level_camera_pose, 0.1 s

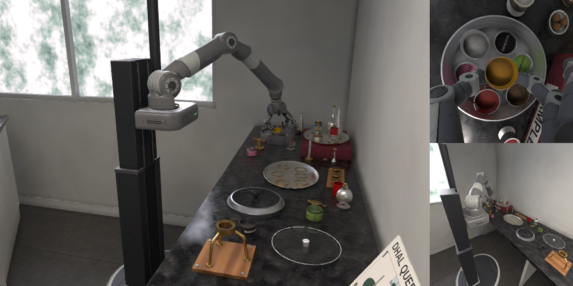R 374 515 2049, 16 92 36, 98 -18 2, 47, tips 0 -37 176, 30 104 172, 0 34 178, -30 101 173. Base. Camera 604, 0 29 96, 100 1 0
R593629762516592536598482502047t500500500i500500500m500500500r500500500 B500500500

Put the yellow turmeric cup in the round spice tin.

R594635762516592537598482502033t500504499i500504497m500496499r500505497
